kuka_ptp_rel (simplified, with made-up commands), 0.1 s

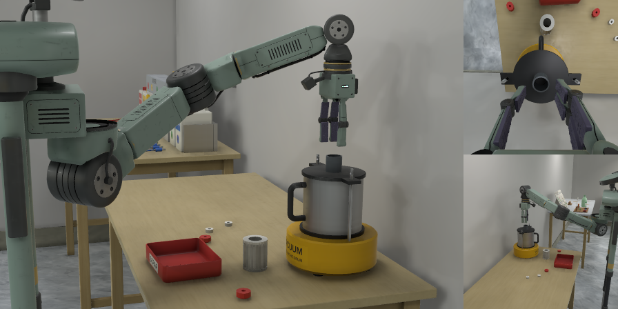R joints -44 114 79 62 73 111 155, 805 100 310, 0 0 -100, -3 100 0, 54. Torso joints 611. Base. Camera 153 -1314 557, 27 95 -19, 96 -27 0

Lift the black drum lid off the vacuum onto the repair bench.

PTP_REL {A1 -0.33, A2 -0.42, A3 0.07, A4 0.79, A5 0.10, A6 -0.45, A7 -0.32}
